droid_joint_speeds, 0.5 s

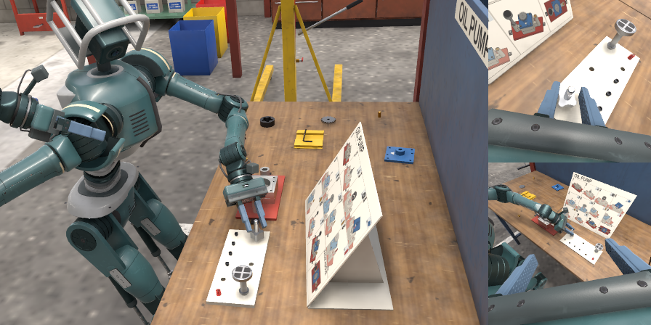R joints 108 126 -41 119 -35 96 -32, 170 -388 1285, 68 47 -56, 68 -68 26, 110. L joints 66 3 -85 86 -138 46 31, 472 -211 917, 38 -67 -64, -87 -50 1, 32. Torso joints 401. Base. Camera 692 -1251 1743, -19 84 -51, 98 18 -8

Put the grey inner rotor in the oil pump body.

[0.00, 0.00, 0.00, 0.00, 0.00, 0.00, 0.00, 0.00, 0.00, 0.00, 0.00, -0.01, 0.03, -0.02, -0.03, 1.00, 0.000, 0.000, 0.000, 0.000]
